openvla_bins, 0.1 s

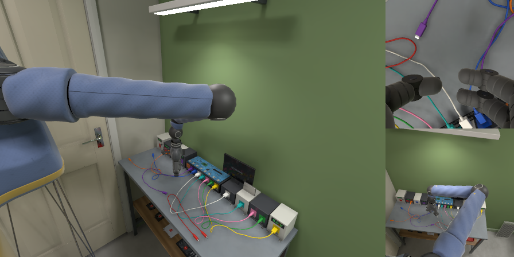R -96 261 1150, -1 92 39, -5 -39 92, 19, tips 0 -22 159, 15 20 160, -15 20 160. Base. Camera 814, 1 -91 -41

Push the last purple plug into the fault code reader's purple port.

123 130 119 129 146 136 32 128 128 128 128 128 128 128 128 128 128 128 128
